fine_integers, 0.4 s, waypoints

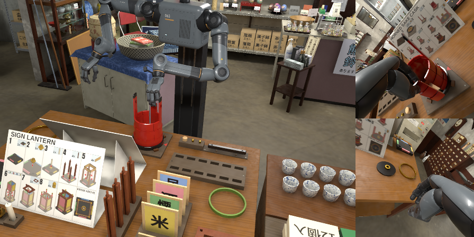R 495 -372 208, 0 0 -100, 94 -34 0, 17, tips 17 30 123, 25 64 125, 6 63 125, -13 40 67. L 531 81 198, 3 13 -99, -98 -19 -6, 1, tips 17 -37 123, 24 -56 124, 6 -54 124, -13 -42 57. Base. Camera 1705 810 938, -77 -38 -51, -46 88 4
49525,-37176,20812,25656,18045,1,1656,1664,3017,12332,2500,6353,12489,560,6291,12468,-1308,4002,6671,53073,8083,19847,-23287,19207,853,145,1671,-3728,12290,2430,-5598,12427,560,-5447,12449,-1346,-4185,5669,0,0,0

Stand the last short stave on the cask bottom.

49524,-37188,20807,25658,18045,-2,1663,1659,3019,12313,2539,6420,12526,560,6296,12465,-1315,4002,6681,53875,8119,19213,-22765,19709,749,14,2069,-6576,11002,2329,-4039,11749,560,-3955,11647,-1336,-4189,5661,3,2,-3
